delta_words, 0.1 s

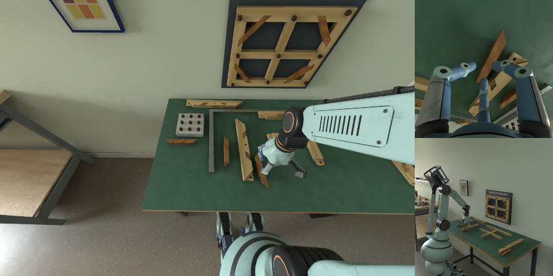R 231 501 213, 2 100 1, -100 2 6, 35, tips 0 -25 147, 22 13 146, -22 13 146. Base. Camera 560, 0 83 55, 100 0 0

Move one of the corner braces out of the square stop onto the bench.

R left 15 down 10 near 12 tipnear 1 ccw 6 tipleft 1 open 1t500500500i500500500m500500500 B500500500
